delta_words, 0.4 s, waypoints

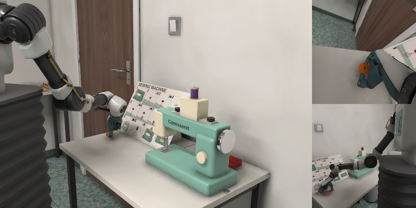R -239 546 1482, -14 99 -2, -16 -1 99, 22, tips 17 21 107, 17 72 107, 6 44 64, -10 41 57, -22 41 52. Base. Camera 559, 0 24 97, 100 -1 0

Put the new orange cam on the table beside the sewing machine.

R right 3 up 34 near 55 ccw 1 close 15t500507499i501492498m500501499r499503498l500501498 B500500500
